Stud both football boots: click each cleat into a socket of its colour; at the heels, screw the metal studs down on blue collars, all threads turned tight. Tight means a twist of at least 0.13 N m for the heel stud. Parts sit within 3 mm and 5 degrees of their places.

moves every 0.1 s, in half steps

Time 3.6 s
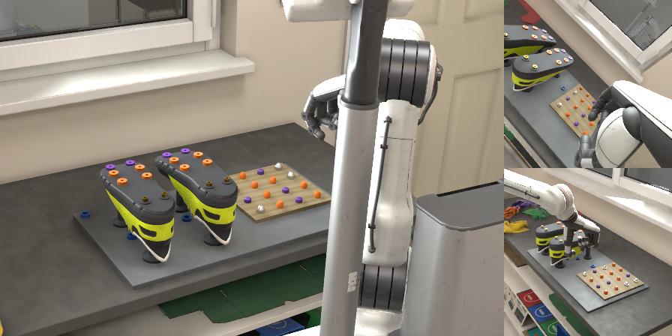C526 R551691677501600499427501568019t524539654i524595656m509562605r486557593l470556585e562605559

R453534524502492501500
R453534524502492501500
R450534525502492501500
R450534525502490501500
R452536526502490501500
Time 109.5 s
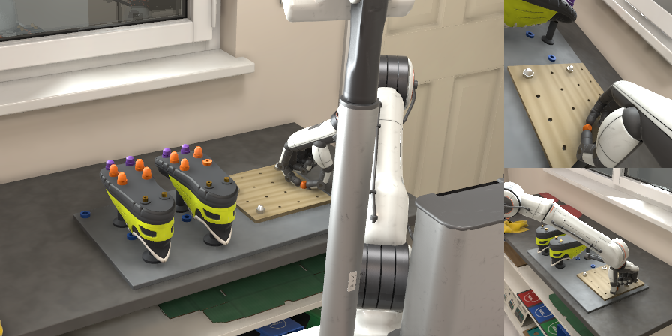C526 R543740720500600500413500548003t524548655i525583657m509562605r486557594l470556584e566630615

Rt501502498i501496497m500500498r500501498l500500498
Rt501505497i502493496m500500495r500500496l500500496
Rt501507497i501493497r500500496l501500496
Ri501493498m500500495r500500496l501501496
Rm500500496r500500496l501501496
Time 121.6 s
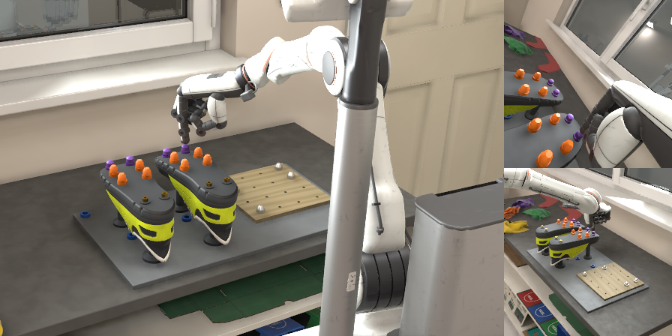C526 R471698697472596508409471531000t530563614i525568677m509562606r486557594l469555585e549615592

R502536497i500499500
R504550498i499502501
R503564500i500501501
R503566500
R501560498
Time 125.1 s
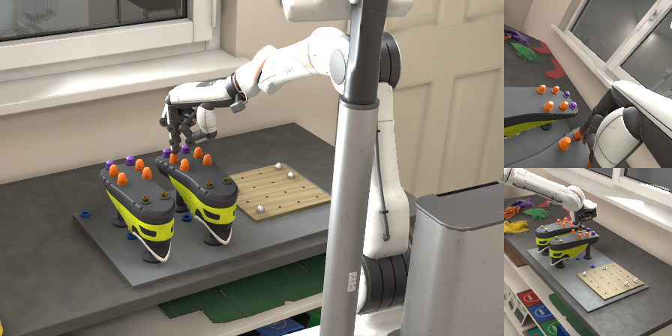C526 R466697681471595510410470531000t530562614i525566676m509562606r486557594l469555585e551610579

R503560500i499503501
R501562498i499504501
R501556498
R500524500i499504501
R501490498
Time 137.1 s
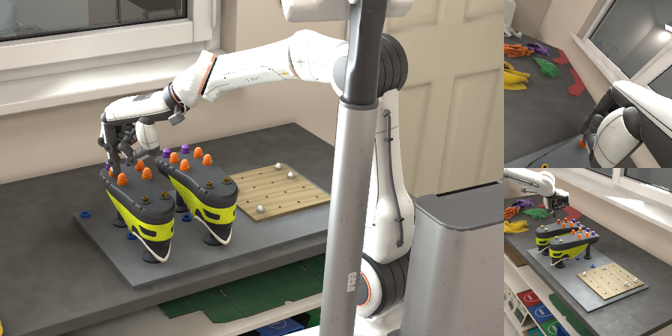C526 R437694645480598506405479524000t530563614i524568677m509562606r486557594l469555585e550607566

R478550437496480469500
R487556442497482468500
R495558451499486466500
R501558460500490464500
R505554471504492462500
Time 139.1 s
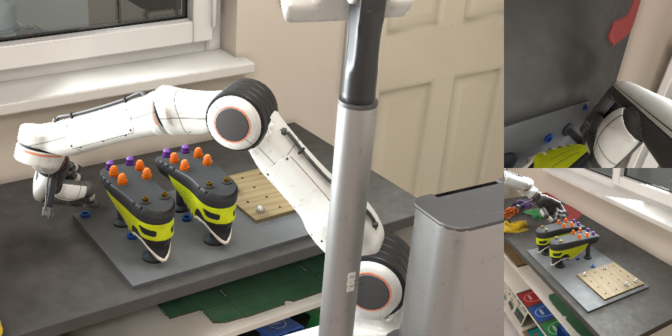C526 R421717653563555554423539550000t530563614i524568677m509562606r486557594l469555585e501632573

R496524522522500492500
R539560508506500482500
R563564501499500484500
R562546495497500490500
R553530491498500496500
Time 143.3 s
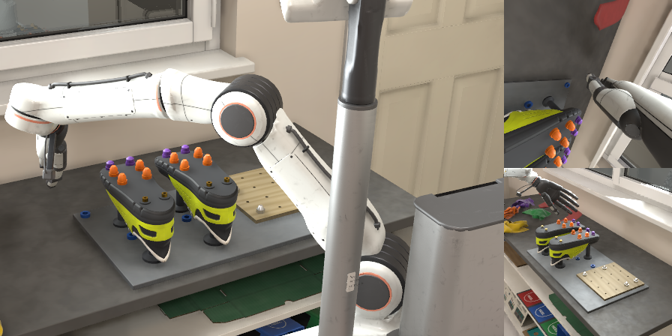C526 R427692657569544557428543554041t581646605i536701640m506714649r475699645l441662632e504629572

Rt497488514i503485515m500426531r503459523l503494505
Rt487478524i503469524m501364496r507389511l511440520
Rt473470524i503467522m502370436r509364453l523391490
Rt471478515i501475514m501426418r507407419l523403444
Rt479489507i500486507r503472430l523455434
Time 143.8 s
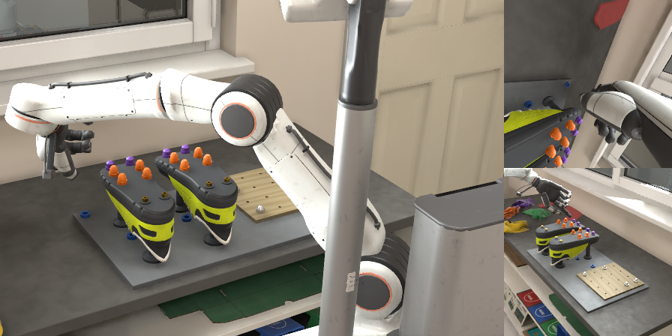C526 R427692657569544557428543554000t554617633i541662670m508557611r485553614l463558618e504629572

Rt492496500l506495460
Rt500497501i500497501m500501492r500501492l499501487
Rt504501494i491504499m500502494r500501496l499501495
Rt503504491i493518491
Rt496505492i496517491
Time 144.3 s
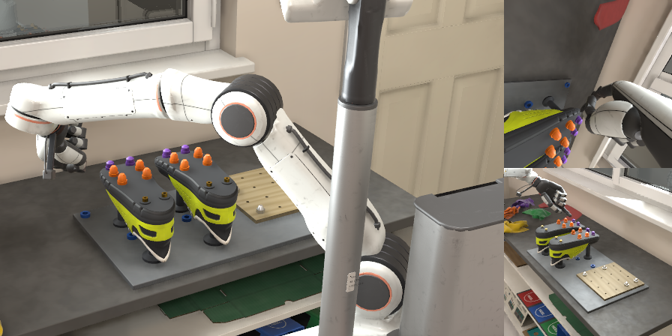C526 R427692657569544557428543554000t549615629i534664670m508557591r486554583l468553577e504629572

Rt493504495i501514492
Rt493502498i502514491
Rt495501498i502513490
Ri501510492
Rt498500499i501510491
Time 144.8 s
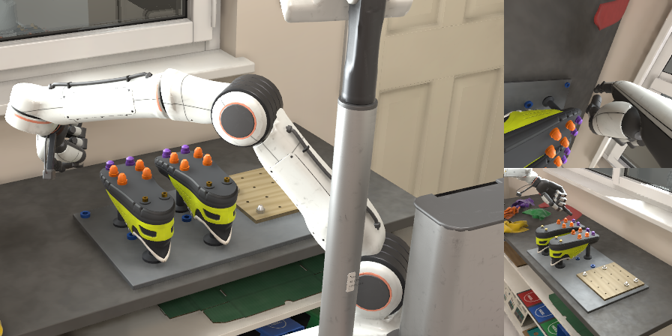C526 R427692657569544557428543554000t540619624i536687654m508558591r486554583l468553577e504629572

Rt498500500i501512489
Ri501510490
Rt499500500i501509490
Ri501506493
hold
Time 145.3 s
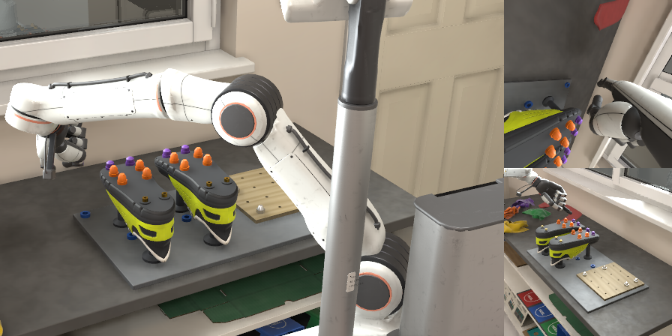C526 R427692657569544557428543554000t538619624i538702639m508558591r486554583l468553577e504629572

hold
hold
hold
R504496501
hold
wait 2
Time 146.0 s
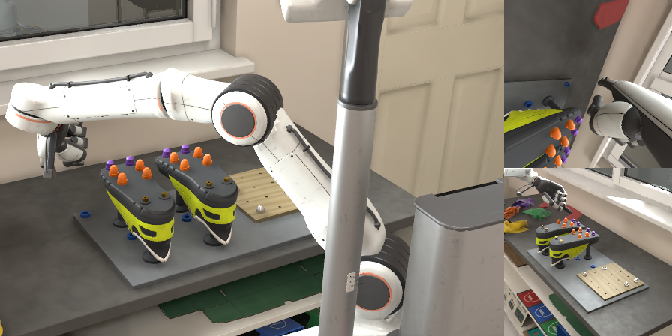C526 R427691657569544557428543554000t538619624i538704638m508558591r486554583l468553577e504629572

R506502499498506506500
R509508502496512512500
R511512506494518518500
R511514506493524522500
R512514507490526525500
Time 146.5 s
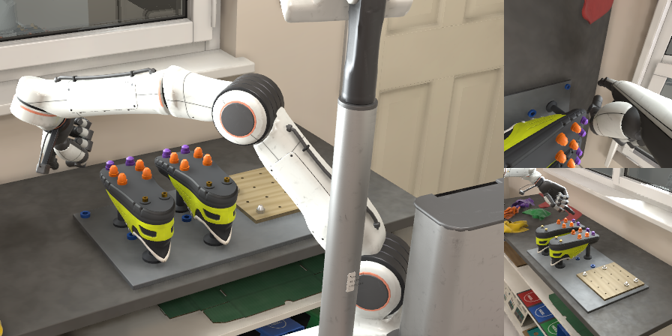C526 R429695657570557544431535563000t538619624i538704638m508558591r486554583l468553577e504629574

R512514507490528525500
R508512506492528527500
R508512506492528527500
R508512506492528524500
R507510508492528524500
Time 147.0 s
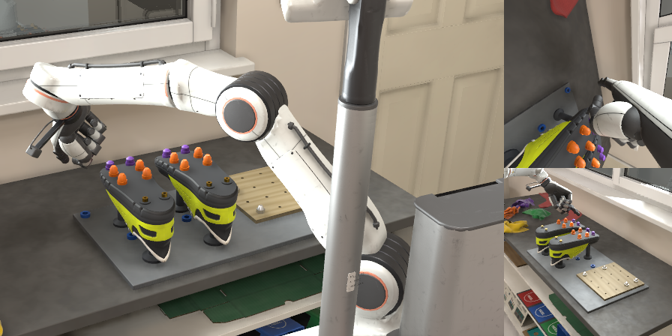C526 R430700658563575521443526578000t538619624i538704638m508558591r486554583l468553577e506629578

R504508505492530524500
R504504505492530524500
R504506508492528524500
R503506510493528525500
R501502511493530525500
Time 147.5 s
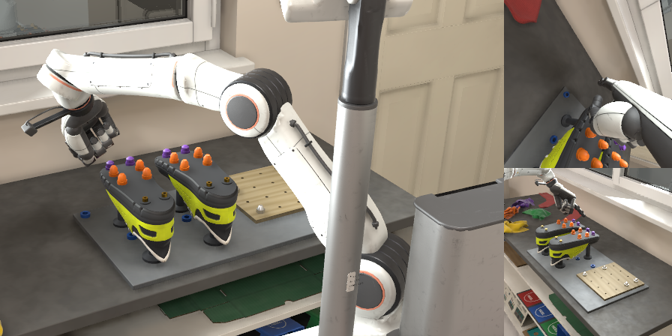C526 R430704659547588500461521590000t538619624i538704638m508558591r486554583l468553577e507629582

R501500508493530522500
R500500510491532521500
R500500510491532521500
R500498513491530521500
R500496513493530522500
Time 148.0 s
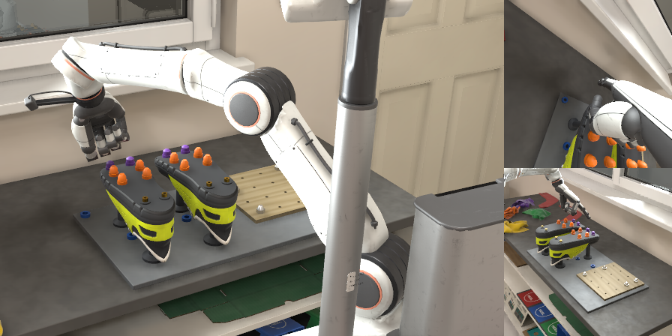C526 R428704661527595483482523596000t538619624i538704638m508558591r486554583l468553577e509630586

R497494513493530522500
R499494514491532521500
R499492514491532518500
R501492516491532518500
R501490516492532519500
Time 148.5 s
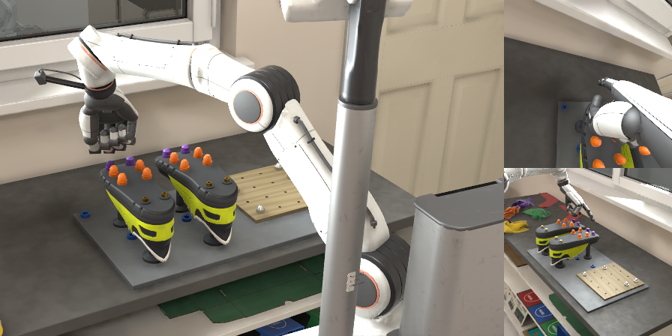C526 R425703665499595470509530595000t538619624i538704638m508558591r486554583l468553577e511630589

R501488518491532521500
R499488517490532520500
R500488520491532518500
R501488518491532518500
R502486520491532518500
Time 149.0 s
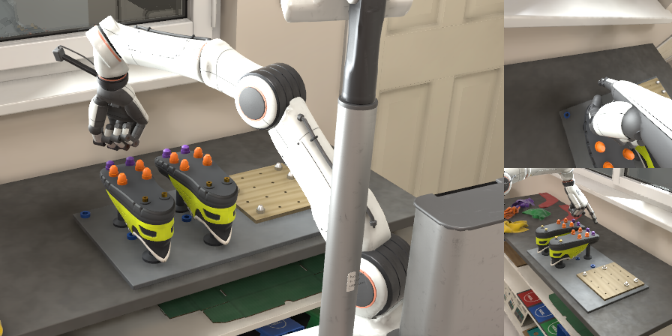C526 R423700670473590467530541586000t538619624i538704638m508558591r486554583l468553577e514630593

R503484522489532517500
R503484522488532519500
R503484522488532519500
R504482524489532517500
R506482525489532517500
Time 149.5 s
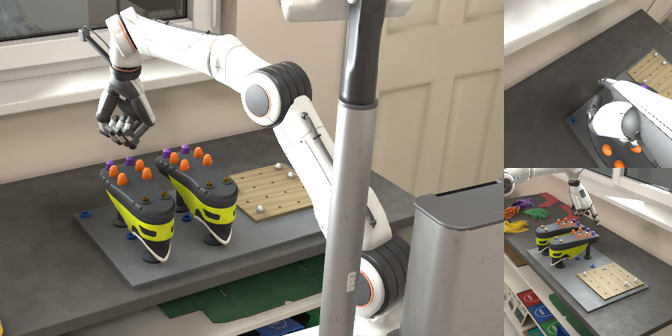C526 R422696677449580470547556569000t538619624i538704638m508558591r486554583l468553577e516630596

R506482525488532516500
R506480525488532516500
R508480526488532516500
R509480527486532517500
R511478529486532517500
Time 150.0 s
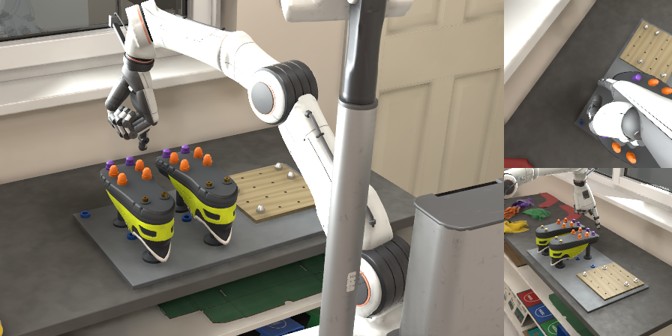C526 R422691685429568480555571545000t538619624i538704638m508558591r486554583l468553577e519631600

R510478526485530516500
R512478527485532516500
R513478528485532516500
R515476529485532516500
R515476529485530516500
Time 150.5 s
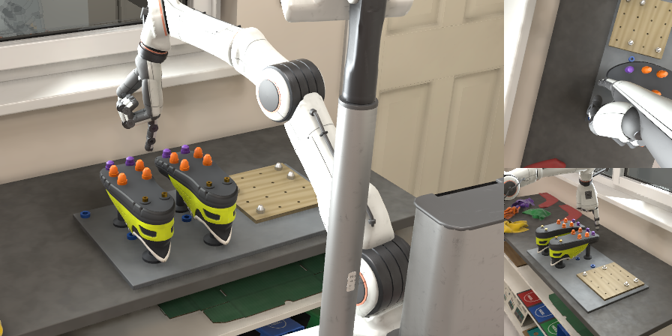C526 R424685692417556493554582520000t538619624i538704638m508558591r486554583l468553577e523631603

R518478529485530516500
R518476529483530515500
R518474529483530515500
R519476530483530515500
R522478530482530516500
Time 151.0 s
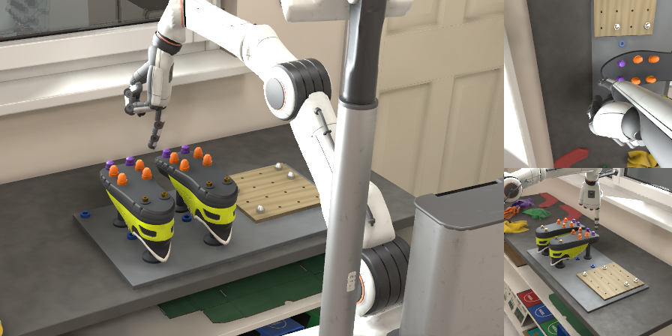C526 R428678703411543513542590489000t538619624i538704638m508558591r486554583l468553577e526631606

R525480530482530516500
R526482528481528515500
R529486528481528515500
R529490528479528517500
R530494526478526516500
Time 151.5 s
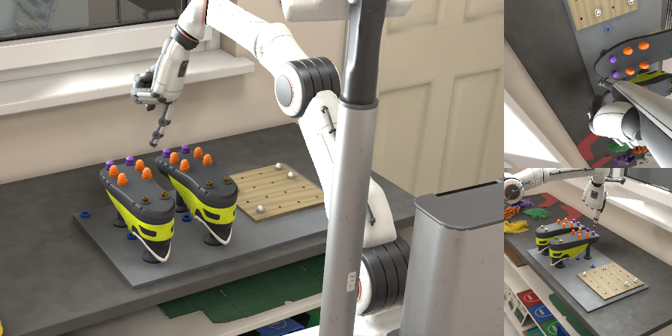C526 R435674712411534530521590463000t538619624i538704638m508558591r486554583l468553577e531631608

R533498526476526514500
R534502524476526514500
R536504525476526514500
R537506524476524514500
R534508521477522513500
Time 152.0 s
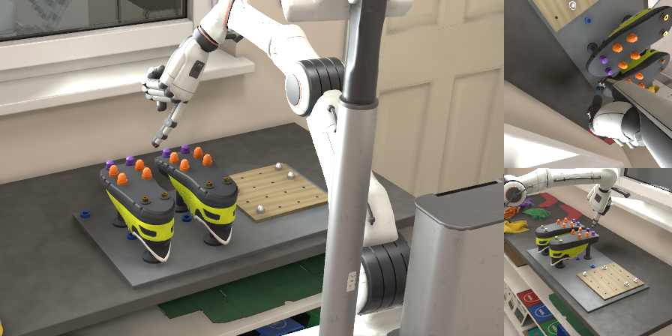C526 R444675719416531544498580440000t538619624i538704638m508558591r486554583l468553577e536632612

R521502512485514509500
R508500503
hold
R501498498
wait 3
R500498497
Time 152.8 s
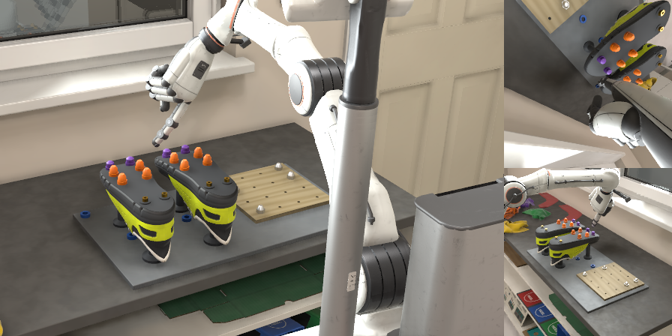C526 R446676721417531546494578437000t538619624i538704638m508558591r486554583l468553577e537632613

hold
hold
hold
R518502509489510507500
R534508519479520511500
R542512525473524515500
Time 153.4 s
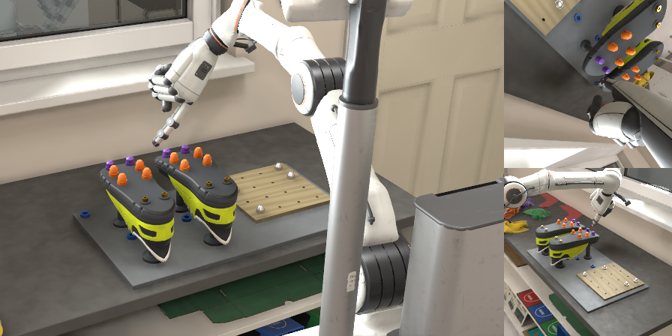C526 R449677723419531550486572432000t538619624i538704638m508558591r486554583l468553577e539633613

R540514524475524516500
R542518525475524516500
R543522523473524515500
R543526523473524515500
R544530522473524515500
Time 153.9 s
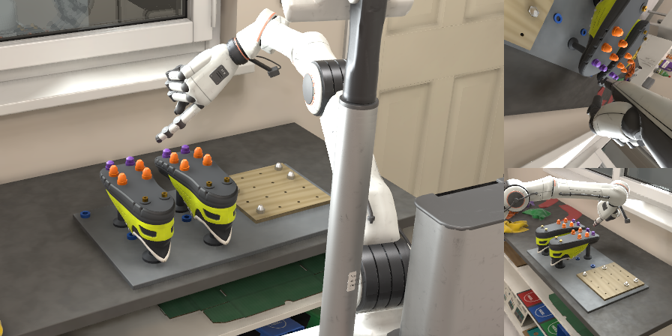C526 R461683730427534559460549423000t538619624i538704638m508558591r486554583l468553577e544634617

R544532522473522515500
R547538521473524515500
R548542520473522515500
R549546518475522513500
R551552519473524515500
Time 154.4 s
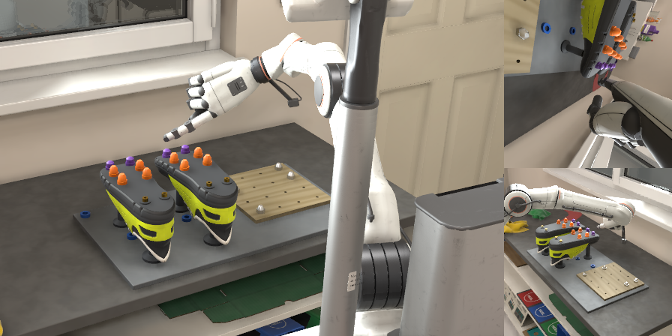C526 R473694736436541565438522424000t538619624i538704638m508558591r486554583l468553577e549637620

R549556515475522516500
R551570509476520514500
R552582502479514511500
R549588485491500508500
R545586469505488504500
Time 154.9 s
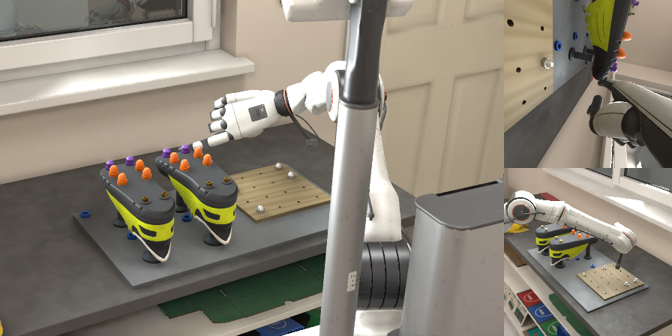C526 R487715738439547564427500431000t538619624i538704638m508558591r486554583l468553577e555642625

R531560461516478502500
R516534460523472500500
R505516464524472498500
R499508466521474499500
R488508460513482500500
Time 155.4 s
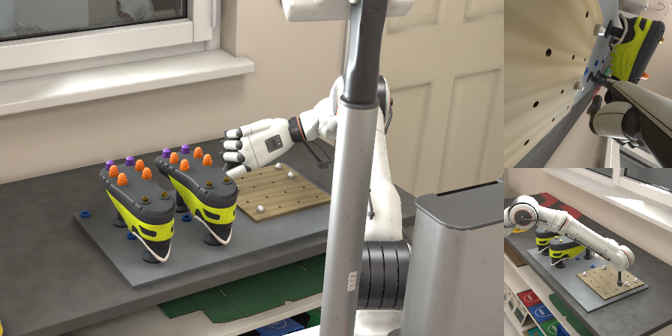C526 R491724727425534557444513418000t538619624i538704638m508558591r486554583l468553577e558644627

R477512452506492499500
R472510448503496500500
R478508457
R487504475
hold
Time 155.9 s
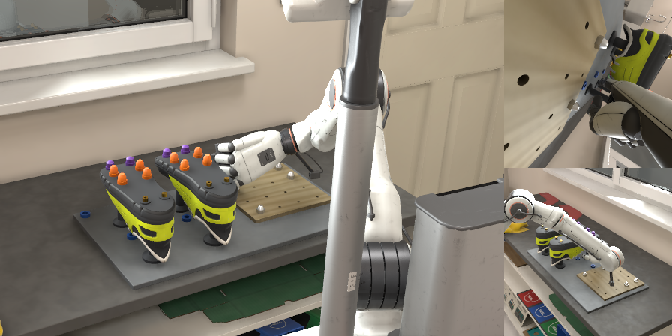C526 R486727717423533555447516417000t538619624i538704638m508558591r486554583l468553577e556639623

R501498498
hold
hold
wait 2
R498500499
hold
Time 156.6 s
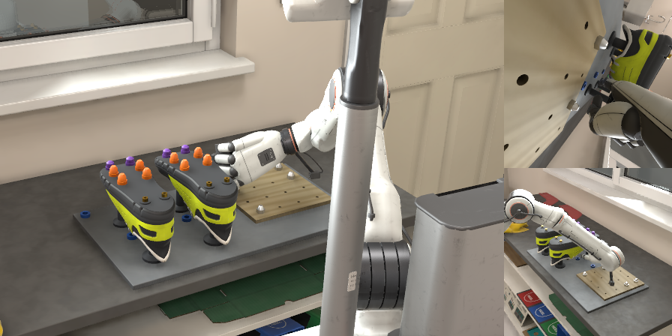C526 R485727717423533554448516416000t538619624i538704638m508558591r486554583l468553577e556639623

hold
hold
R498500486
R495502474
R491504470
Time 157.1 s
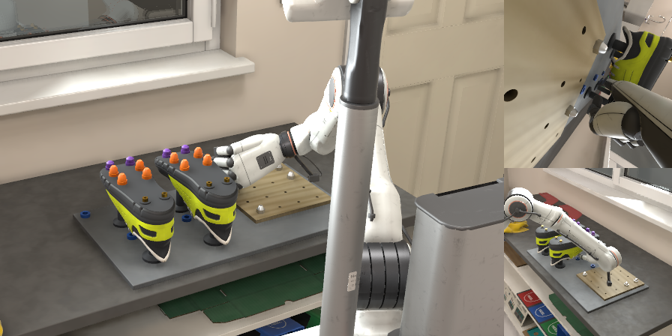C526 R484728714423533555447516416000t538619624i538704638m508558591r486554583l468553577e556638622

R490504474
R491514485
R495518496501500498500
R497518500
R498512499501500496500
